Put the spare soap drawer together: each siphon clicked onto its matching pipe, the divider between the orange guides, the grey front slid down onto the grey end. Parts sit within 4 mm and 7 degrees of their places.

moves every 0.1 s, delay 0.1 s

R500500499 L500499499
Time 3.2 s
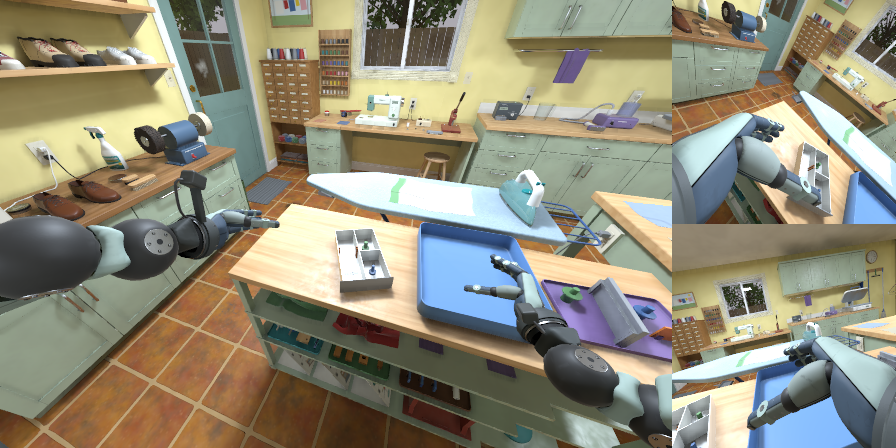C537 R580594330451538579576474560081t513490603i518589604m503590605r489590602e602528257 L467565338580534549559467426081t513510603i518411604m503411605r489410602e388546264 E508537

E490506
E466518
E438533
E421542
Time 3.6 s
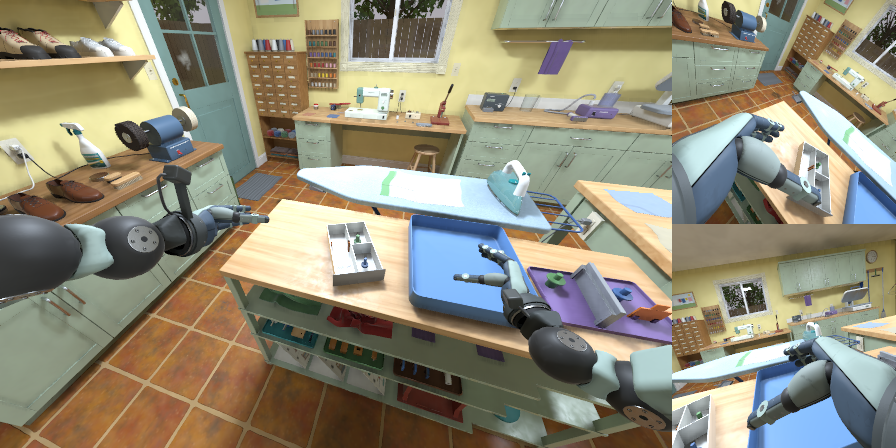C539 R572593336446538575571474565081t513490603i518589604m503590605r489590602e600528265 L459564335576534555564467431081t513510603i518411604m503411605r489410602e386545256 E503540

R500499498 E426540
E451527
hold
hold
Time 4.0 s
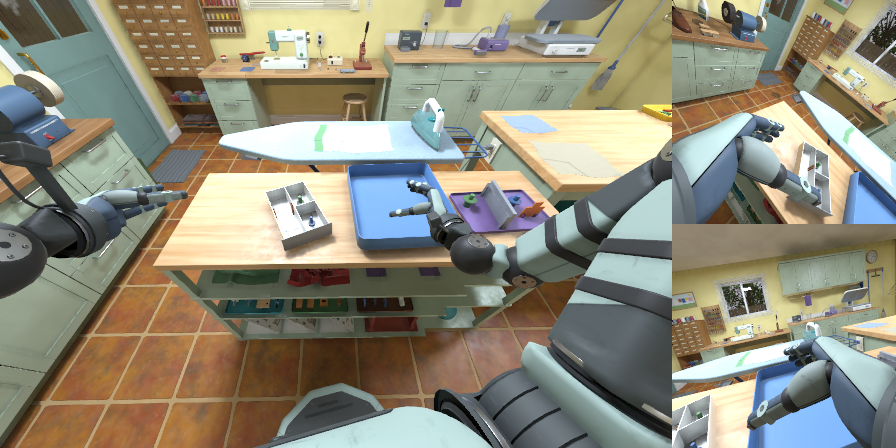C548 R540590353427538557550474582081t513490603i518589604m503590605r489590602e586524292 L431561321558534574581467452081t513510603i518411604m503411605r489410602e383542225 E487548

hold
hold
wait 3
B503495496
B507487489
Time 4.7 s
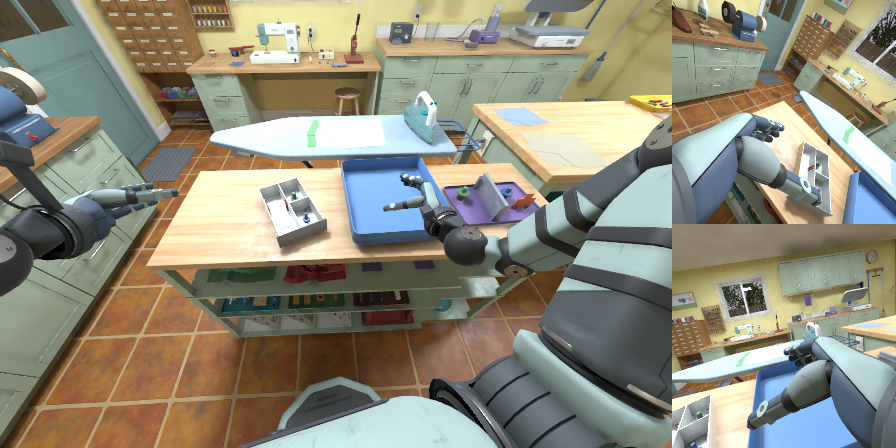C549 R538590353426538555549474583081t513490603i518589604m503590605r489590602e585524294 L430560319557534575582467453081t513510603i518411604m503411605r489410602e383541223 E486549

B511477481
B515468474
B518460468
L504499500 B521455463
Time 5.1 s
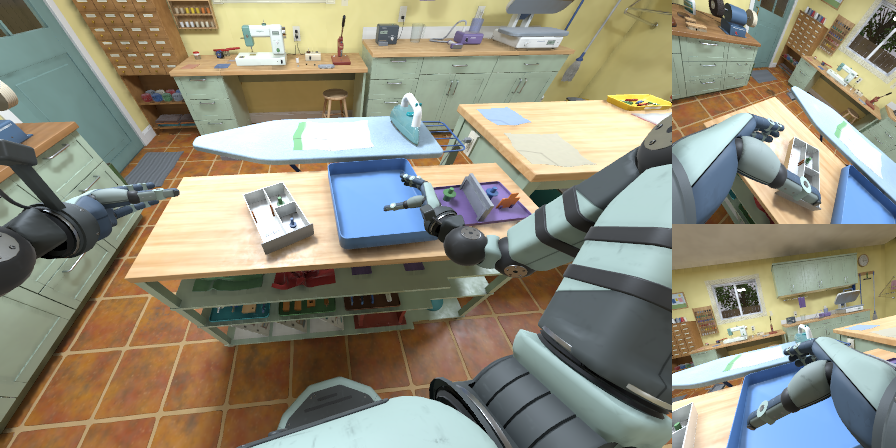C549 R538589354426539555549474583081t513490603i518589604m503590605r489590602e586524295 L430561320557533575582467453081t513510603i518411604m503411605r489410602e385541224 E486549

B524448457
B526443453
B527439451
B528438449
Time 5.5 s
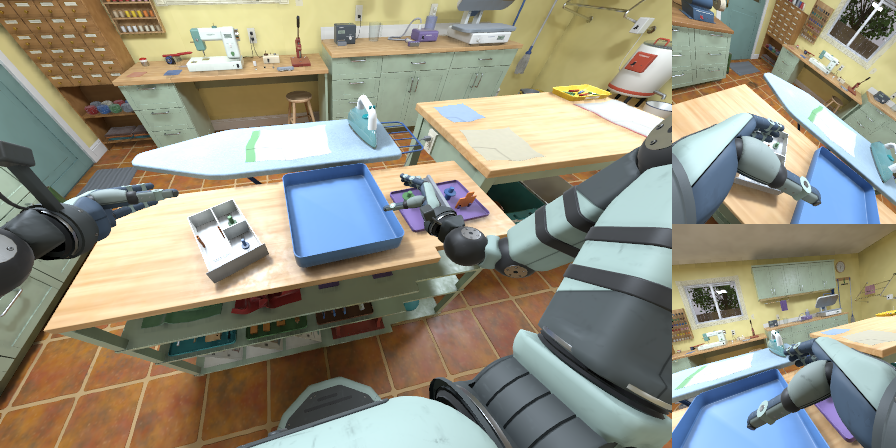C549 R538589353426539555549474583081t513490603i518589604m503590605r489590602e590524295 L430561320557533575582467453081t513510603i518411604m503411605r489410602e387541228 E486549

B528437449
B528438449
B527439450
B526443453
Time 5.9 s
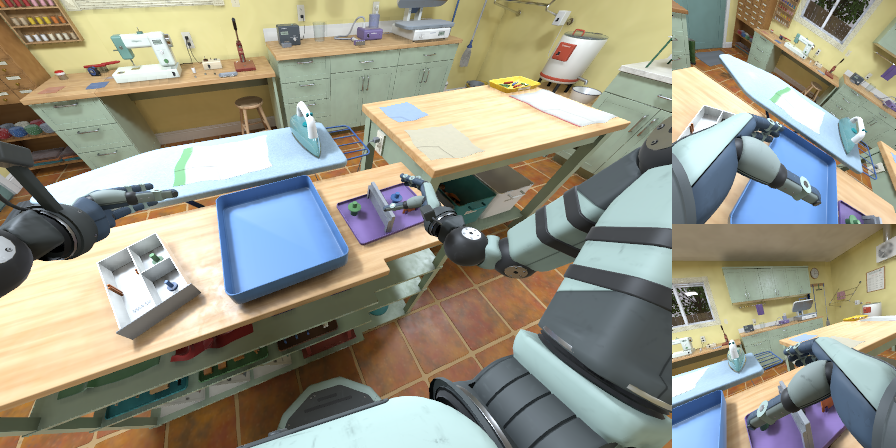C549 R538590353426539555549474583081t513490603i518589604m503590605r489590602e589524294 L430561319557534575582467453081t513510603i518411604m503411605r489410602e386541227 E486549

B524447457
B522453461
R499499498 B518460467
B515468474
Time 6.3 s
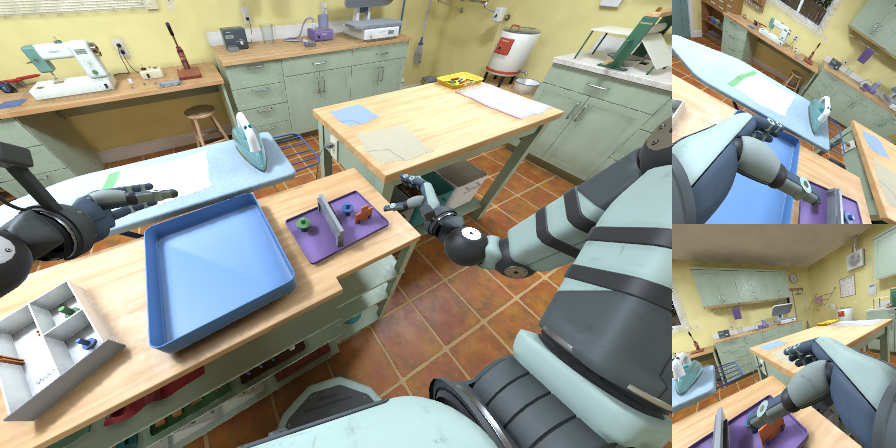C549 R538590353426538555549474583081t513490603i518589604m503590605r489590602e584524293 L430560319556534575582467453081t513510603i518411604m503411605r489410602e383541222 E486549

B511476481
B507486488
B503494495
hold
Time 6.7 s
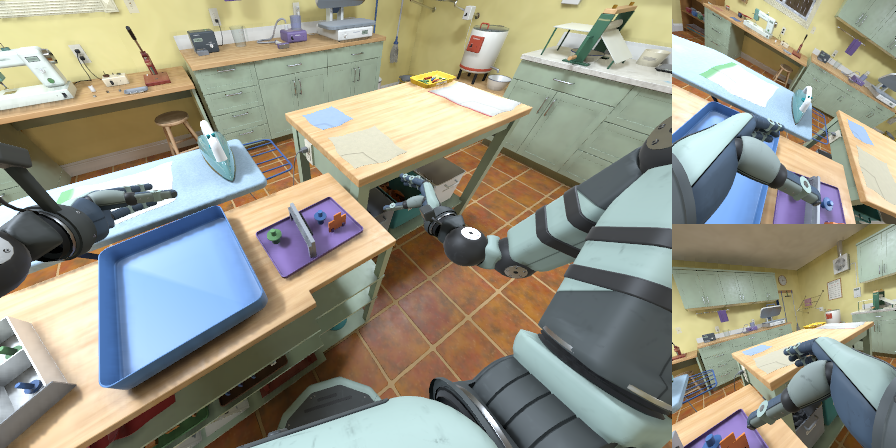C549 R537590353426538555549474583081t513490603i518589604m503590605r489590602e584524293 L429560319556534575582467453081t513510603i518411604m503411605r489410602e382542221 E486549

hold
hold
hold
hold
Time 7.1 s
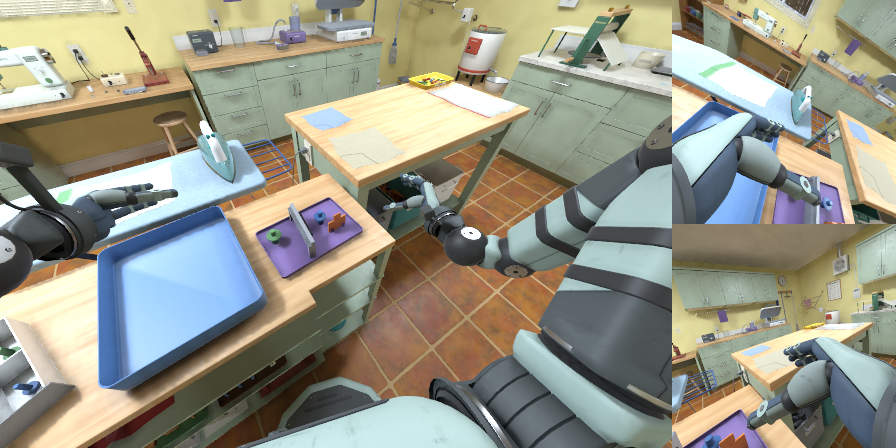C549 R538589353426538555549474583081t513490603i518589604m503590605r489590602e585524294 L430560319557533575582467453081t513510603i518411604m503411605r489410602e384542223 E486549

hold
hold
hold
Rm500499500
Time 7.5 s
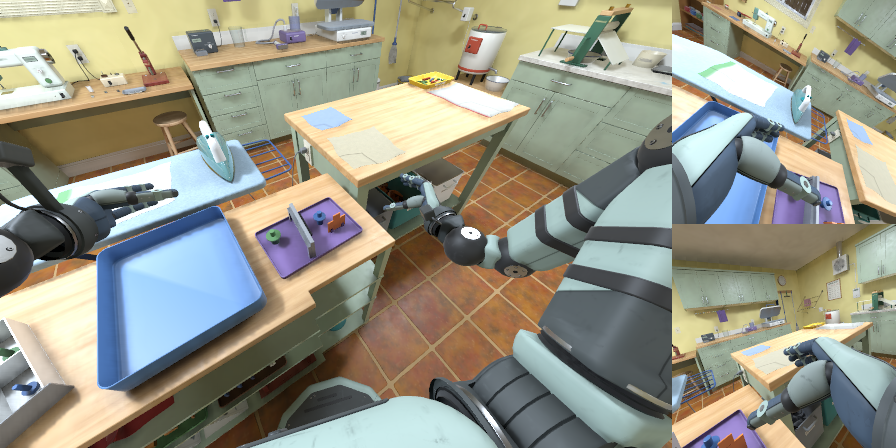C549 R538590353426538555549474583081t513490603i518589604m503590605r489590602e585524294 L430561319557534575582467453081t513510603i518411604m503411605r489410602e383541223 E486549

Ri498500500m500487500r500493501
Ri497500500m500460488r500468497
Ri496500500m501453471r501447475
Ri497500500m502464460r502454458
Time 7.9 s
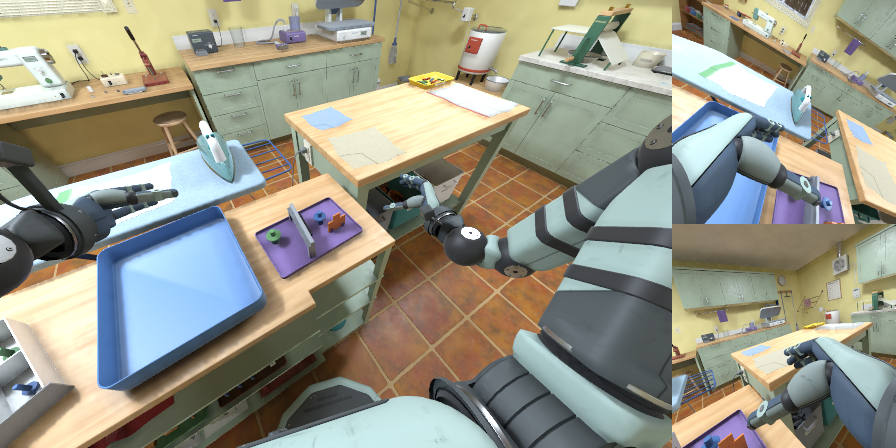C549 R538590353426538555549474583081t513490603i517589604m503582605r489586603e585524294 L430560319557534575582467453081t513510603i518411604m503411605r489410602e383541223 E486549

Rm502484469r502477461
Ri499500500r501495479
Rm500499495r501499493
Rr500500495
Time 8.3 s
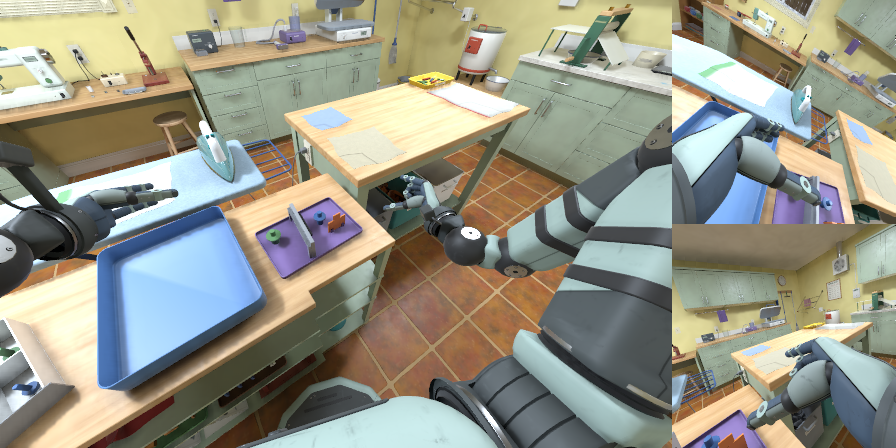C549 R538590353426538555549474583061t513490603i513589604m505537565r491534562e585524294 L430560319557534575582467453081t513510603i518411604m503411605r489410602e383542223 E486549

Lm500501500
Li498500500m500513500r500507501
Li497500500m500540488r500532497
Li496500500m501546471r501553476
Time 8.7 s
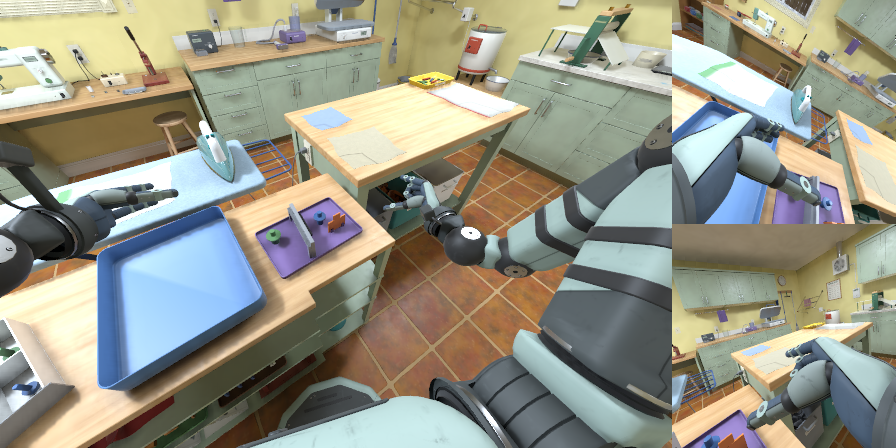C549 R538590353426538555549474583061t513489603i513589604m505537563r492534556e585524294 L430560319557534575582467453081t513510603i517411604m503414605r489411602e383542223 E486549

Li497500500m502536460r502547460
Lm502516469r501524458
Li499500500r501505475
Lm500501495r501499491
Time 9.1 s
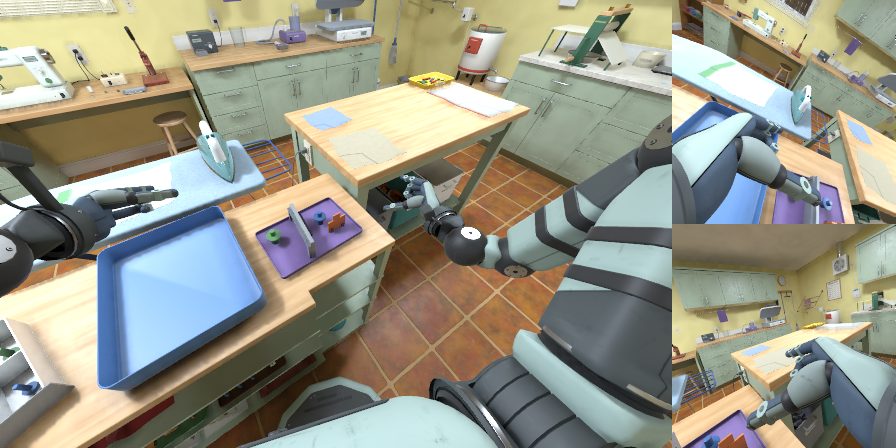C549 R538590353426538555549474583061t513489603i513589604m505537563r492534556e585524294 L430560319557534575582467453061t513510603i513411604m505462568r491467566e383542223 E486549

Lr500499497
R497501501499499499500t500503501i500497501 L502504502500501502500t500497501i500503501
R491504505498498496500t500507501i500494501 L504512507500504504500t500493501i500506501r500500499
R483507510496496494500t500510501i500491501 L506520513499506507500t500490501i500509501e498505515
